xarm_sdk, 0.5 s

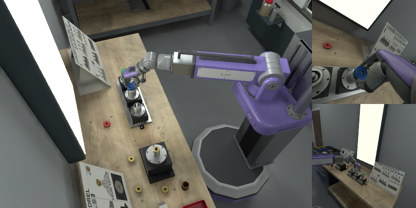R 669 -244 1000, 0 0 -100, 87 -50 0, 37, tips 15 19 122, 24 71 123, 6 70 123, -8 29 64, -17 31 56. Base. Camera 767 658 2092, -15 -56 -82, -97 26 0
arm.set_servo_cartesian([668.7, -243.5, 1000.0, 179.9, 0.0, 60.1])
arm.set_gripper_position(341)
arm.move_thumb(15.1, 18.5, 121.9)
arm.move_index(24.1, 71.2, 122.8)
arm.move_middle(5.7, 70.4, 122.8)
arm.move_ring(-7.7, 28.8, 64.4)
arm.move_little(-16.8, 31.3, 56.4)
base.move(0.0, 0.0, 0.0)

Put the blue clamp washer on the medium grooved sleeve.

arm.set_servo_cartesian([668.2, -243.7, 987.6, 179.8, 0.0, 60.1])
arm.set_gripper_position(372)
arm.move_thumb(15.3, 16.6, 121.1)
arm.move_index(24.2, 73.8, 122.9)
arm.move_middle(5.5, 72.9, 122.5)
arm.move_ring(-7.7, 29.3, 64.9)
arm.move_little(-17.0, 31.5, 55.7)
base.move(-0.1, 0.3, 0.0)
